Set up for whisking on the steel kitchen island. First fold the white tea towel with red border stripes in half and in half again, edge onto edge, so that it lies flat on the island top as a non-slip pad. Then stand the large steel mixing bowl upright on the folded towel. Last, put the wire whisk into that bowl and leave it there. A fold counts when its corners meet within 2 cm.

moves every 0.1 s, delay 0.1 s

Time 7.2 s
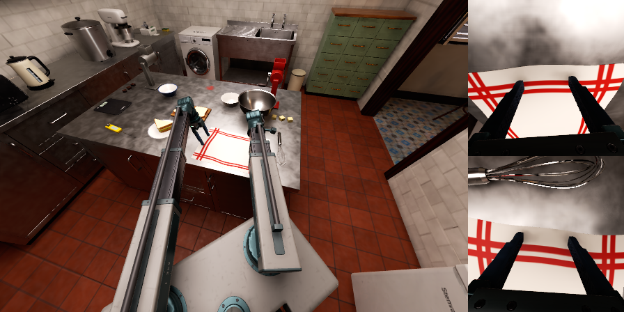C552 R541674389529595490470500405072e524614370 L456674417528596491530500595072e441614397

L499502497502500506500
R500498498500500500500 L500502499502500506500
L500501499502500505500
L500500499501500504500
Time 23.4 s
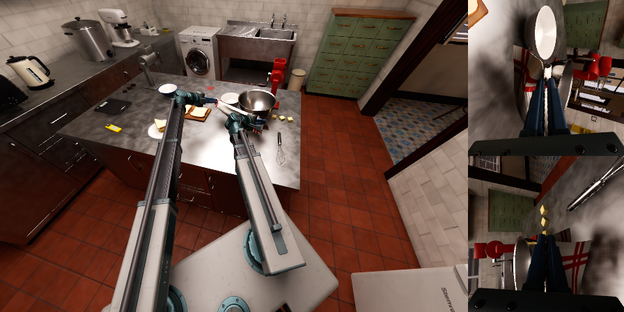C552 R544641421571543556474590464002e505614362 L472641473570543557526410536004e431614412

hold
R499498498501500500500
hold
hold
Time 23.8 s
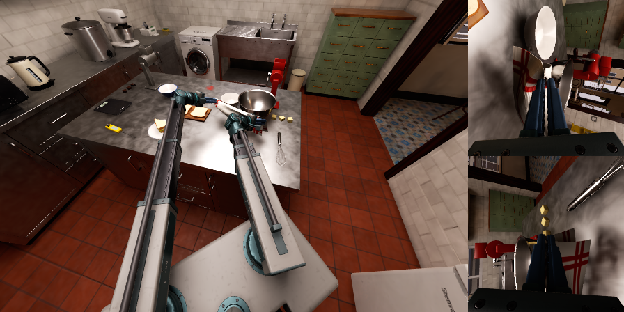C552 R544641421571543556474590465002e505614361 L471641473570543557526410536004e431614412

R500498499
hold
hold
hold
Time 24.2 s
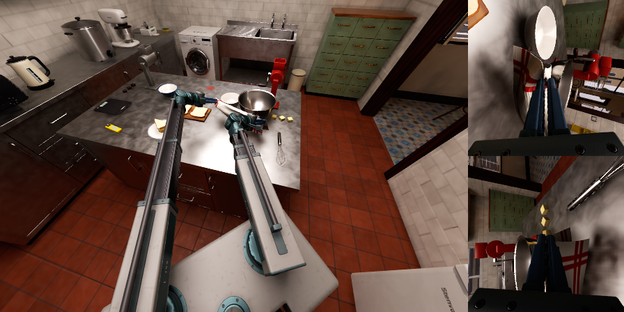C552 R544641421571543556474590465002e505614361 L471641473570543557526410536004e431614412

hold
hold
hold
hold
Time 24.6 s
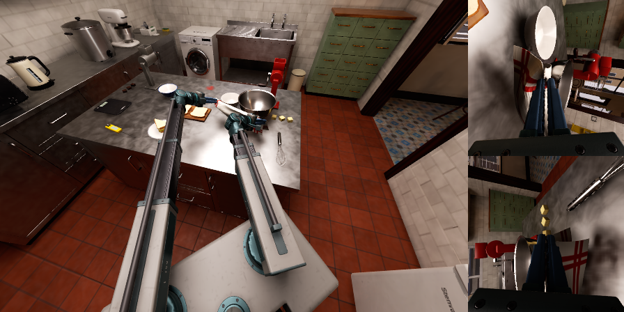C552 R544641421571543556474590465002e505614362 L471641473570543557526410536004e431614412

hold
hold
hold
hold
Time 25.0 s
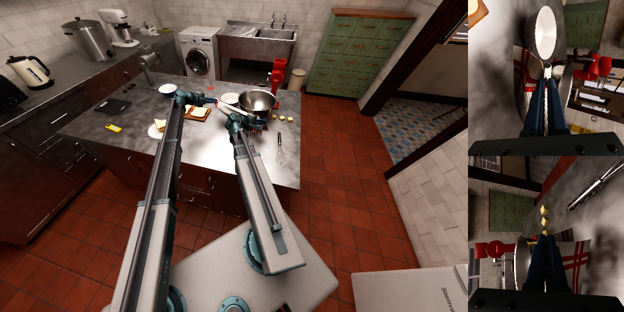C552 R544641421571543556474590465002e505614362 L471641473570543557526410536004e431614412

hold
hold
hold
hold
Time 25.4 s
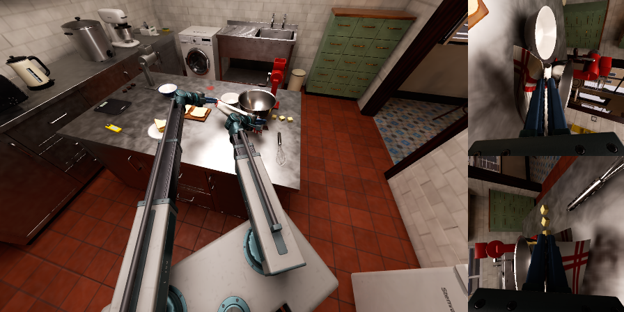C552 R544641421571543556474590465002e505614362 L471641473570543557526410536004e431614412

hold
hold
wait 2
R498502497498499501500 L499502496498500501500
R496508494496499502500 L496507493496500503500
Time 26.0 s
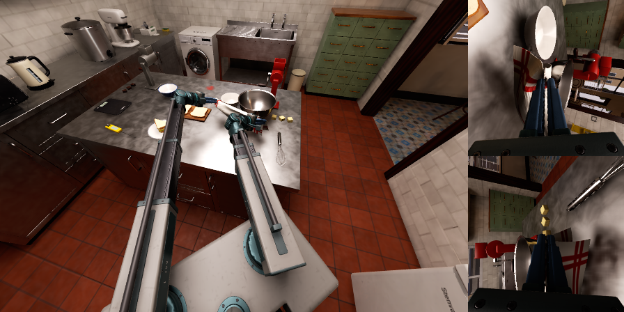C552 R544641421571543556474590464002e505614361 L471641473570543557526410536004e431614412

R494513489494500504500 L493512490494500504500
R490516485492500506500 L490516486492500506500
R486517480492500506500 L486516480492500506500
R482516475492500506500 L482515474492500506500
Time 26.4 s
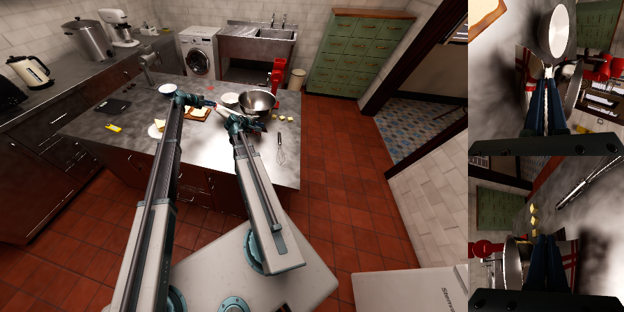C552 R541647416567553552469584455002e504614359 L468648469567553552532416545004e430614410

R480514470493500506500 L480513470492500506500
R479512469493500505500 L479512470493500505500
R482510473494500504500 L481509474495500504500
R485508480495500503500 L485508479496501503500
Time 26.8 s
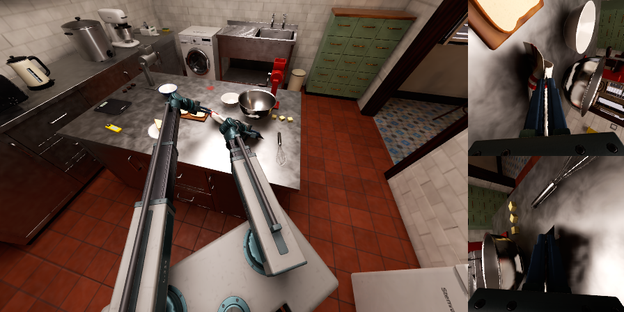C552 R532654405563563546462576447002e500614351 L460654457562563546538424553004e425614402

R492504489 L492504488
R498501496 L497501496499500501500
R500499499
hold
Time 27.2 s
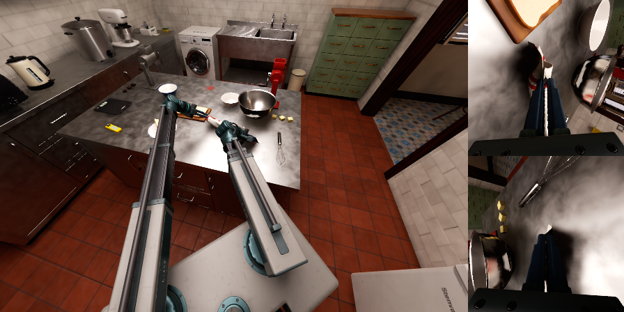C552 R529655401561566543461573444002e499614350 L457656453561566544540427555004e423614400

hold
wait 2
R496502492499501502500 L496501493498500501500
R491506484496501504500 L491505486496500503500
R486510478493500505500 L485509479494500505500
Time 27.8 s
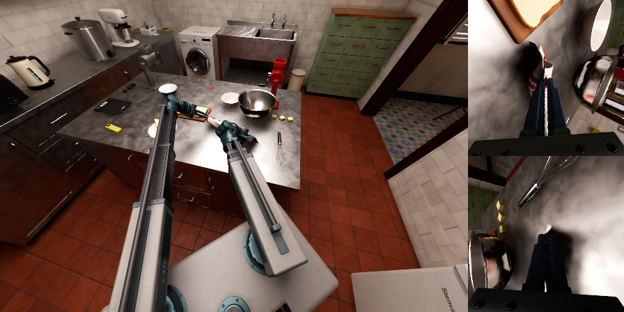C552 R528657399560568542459572444002e498614348 L456657451560568543541428557004e423614399

R483514474491500506500 L482513474492500506500
R481518472489500508500 L481518472489500508500
R480520471486500510500 L481520472486500510500
R481520473485501511500 L481520473485500511500
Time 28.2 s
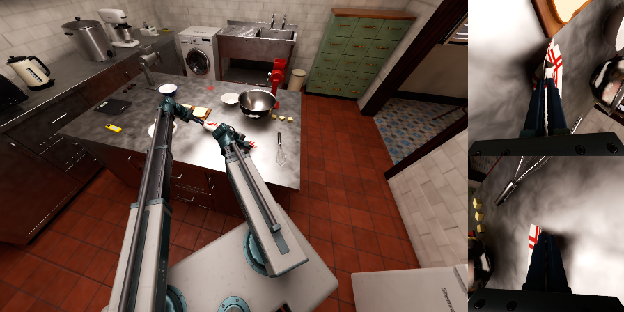C552 R521663388553579532453559434002e496614345 L448664441552579532547441566004e421614396

R482518475485500511500 L482517475485500511500
R485513479488500509500 L485513478488500509500
R489508483491500506500 L489507483492500506500
R493503490 L494502490496500503500
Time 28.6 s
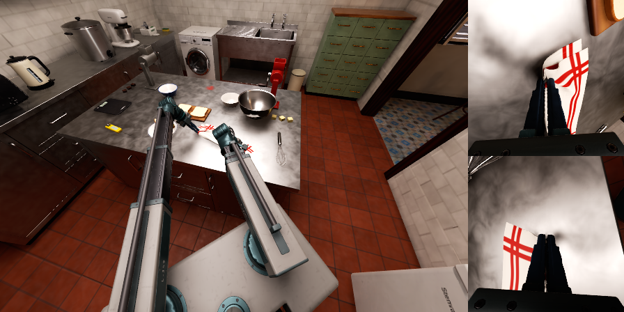C552 R514670378541590515446537425002e497614346 L441671431540590516554462575004e421614396

R498500496499500501500 L498500496
L499499499499500501500
hold
hold
